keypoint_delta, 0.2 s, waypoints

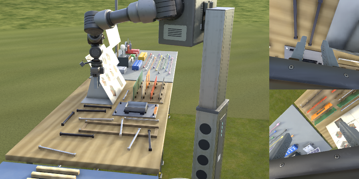R 201 217 2290, -5 100 1, -55 -2 -83, 110. L -219 571 1851, 0 100 0, 15 0 99, 34. Base. Camera 708, 0 31 95, 100 -1 0

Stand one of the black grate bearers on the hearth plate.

R537525514496504496492497498 L500500500
